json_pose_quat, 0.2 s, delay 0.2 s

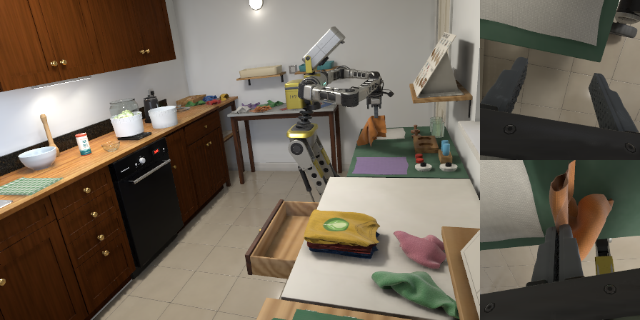R 415 -62 976, -1 16 -99, 4 -99 -16, 2. L 379 304 949, 0 -21 -98, -100 -1 0, 66. Base. Camera 567 -2294 1501, -41 86 -31, 91 39 -14
{"right": {"position": [0.415, -0.062, 0.976], "rotation": [0.081, -0.997, -0.018, 0.002], "gripper": 0.002}, "left": {"position": [0.379, 0.304, 0.949], "rotation": [0.075, 0.706, -0.701, 0.073], "gripper": 0.066}, "base": [0.000, 0.000, 0.000]}

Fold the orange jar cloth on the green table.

{"right": {"position": [0.438, -0.043, 0.952], "rotation": [0.128, -0.992, -0.018, 0.002], "gripper": 0.000}, "left": {"position": [0.379, 0.303, 0.949]}}
